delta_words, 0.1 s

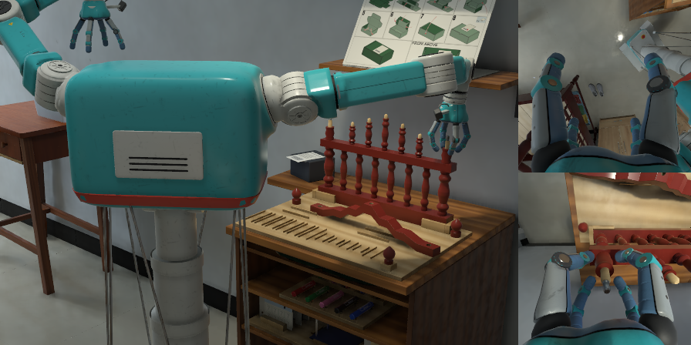R 506 500 1820, -7 100 2, -7 -2 100, 44, tips 0 -29 123, 28 0 123, 0 29 123, -28 0 123. L -463 242 2003, 0 100 0, 99 0 -11, 126, tips 0 73 123, 73 0 123, 0 -73 123, -73 0 123. Base. Camera 746, 0 30 95, 100 1 0

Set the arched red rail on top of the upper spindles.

R up 34 away 1 tipaway 1 ccw 1 open 16t500492500i508500500m500508501r492500500 L right 0 B500500500
